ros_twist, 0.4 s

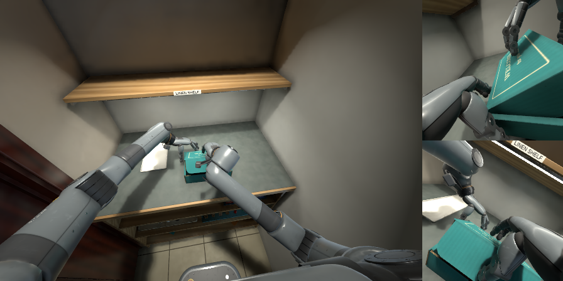R 546 -47 992, 17 15 -97, 98 5 18, 75, tips 17 1 124, 28 92 125, 6 94 125, -16 91 121. L 656 43 905, -22 -20 -95, -49 87 -7, 92, tips 17 8 123, 28 -99 126, 6 -102 125, -17 -101 121. Base. Camera 131 -11 1525, 71 -9 -70, -13 -99 0

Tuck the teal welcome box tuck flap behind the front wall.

right_twist: {linear: {x: 0.011, y: 0.000, z: -0.015}, angular: {x: 0.01, y: -0.19, z: 0.00}}
right_gripper: {position: 0.066}
right_thumb: {thumb_x: 0.000, thumb_y: 0.006, thumb_z: -0.001}
right_index: {index_x: 0.000, index_y: -0.003, index_z: 0.000}
right_middle: {middle_x: 0.000, middle_y: -0.004, middle_z: 0.000}
right_ring: {ring_x: 0.000, ring_y: -0.004, ring_z: 0.000}
left_twist: {linear: {x: 0.000, y: 0.000, z: 0.000}, angular: {x: 0.00, y: 0.00, z: 0.00}}
left_gripper: {position: 0.093}
left_thumb: {thumb_x: 0.000, thumb_y: 0.000, thumb_z: 0.000}
left_index: {index_x: 0.003, index_y: -0.001, index_z: -0.003}
left_middle: {middle_x: 0.000, middle_y: 0.000, middle_z: 0.000}
left_ring: {ring_x: 0.000, ring_y: 0.000, ring_z: 0.000}
cmd_vel: {linear: {x: 0.000, y: 0.000}, angular: {z: 0.000}}
